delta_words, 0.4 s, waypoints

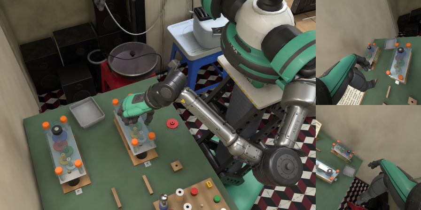R -137 598 936, 0 100 0, -91 0 -41, 96, tips 15 -12 123, 24 105 124, 6 106 125, -10 40 67, -21 39 60. L -62 764 569, 0 100 0, 97 0 -26, 36, tips 15 -20 124, 24 -71 125, 6 -72 125, -10 -40 66, -21 -39 60. Base. Camera 1085, 0 77 63, 100 0 0

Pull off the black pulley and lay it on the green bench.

R right 0t500500500i500500500m499500500r500500500l500500500 L right 12 down 101 away 14 tipaway 1 cw 21 close 2t500498500i500500500m501500500r500499500l500500499 B500500500
